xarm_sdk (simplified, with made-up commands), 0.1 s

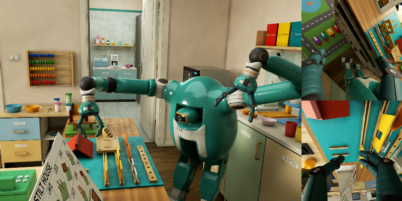R 629 -232 158, 19 30 -94, -76 65 5, 35, tips 0 -26 145, 12 25 146, -12 26 146. L 366 318 316, 30 -23 -92, 16 -94 29, 126, tips 0 75 145, 12 -73 147, -12 -73 147. Base. Camera 1413 673 578, -79 -58 -21, -60 80 3
right.set_servo_cartesian([628.5, -231.7, 158.3, 176.8, 20.5, -131.9])
right.set_gripper_position(234)
right.move_thumb(0.0, -26.4, 145.3)
right.move_index(11.5, 25.2, 146.1)
right.move_middle(-11.5, 25.6, 146.4)
left.set_servo_cartesian([366.1, 318.1, 316.4, 162.5, -14.4, 14.4])
left.set_gripper_position(850)
left.move_thumb(0.0, 75.0, 145.0)
left.move_index(11.5, -72.8, 146.9)
left.move_middle(-11.5, -73.3, 146.7)
base.move(0.0, 0.0, 0.0)

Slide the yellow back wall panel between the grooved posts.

right.set_servo_cartesian([630.6, -222.5, 167.8, 176.8, 20.5, -131.9])
right.set_gripper_position(233)
right.move_thumb(0.0, -26.5, 145.3)
right.move_index(11.5, 25.3, 146.1)
right.move_middle(-11.5, 25.7, 146.4)
left.set_servo_cartesian([366.0, 318.3, 316.4, 162.5, -14.4, 14.4])
left.move_thumb(0.0, 74.9, 145.1)
left.move_index(11.5, -73.8, 146.9)
left.move_middle(-11.5, -74.2, 146.8)
base.move(0.1, 0.0, 0.0)
